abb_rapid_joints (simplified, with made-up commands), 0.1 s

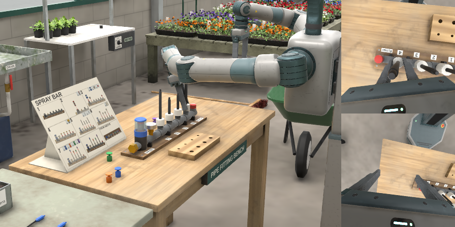R joints 106 68 -88 121 -76 102 -126, 473 -381 269, 0 0 -100, 0 100 0, 128. L joints 82 -4 -83 53 95 -96 70, 637 -102 94, -28 -7 -96, -22 98 0, 37. Torso joints 685. Base. Camera -354 2110 842, 41 -86 -31, -90 -44 0
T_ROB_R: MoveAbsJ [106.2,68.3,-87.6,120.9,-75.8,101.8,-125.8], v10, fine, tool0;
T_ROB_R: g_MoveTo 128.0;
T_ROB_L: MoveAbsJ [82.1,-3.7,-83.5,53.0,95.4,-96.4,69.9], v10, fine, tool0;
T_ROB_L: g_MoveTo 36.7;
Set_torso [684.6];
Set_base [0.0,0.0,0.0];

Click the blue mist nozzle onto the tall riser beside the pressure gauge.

T_ROB_R: MoveAbsJ [106.2,68.3,-87.6,120.8,-75.8,101.8,-125.9], v10, fine, tool0;
T_ROB_L: MoveAbsJ [83.6,-10.7,-86.7,44.0,91.8,-102.6,33.4], v400, fine, tool0;
T_ROB_L: g_MoveTo 26.8;
Set_base [-0.1,0.0,0.0];
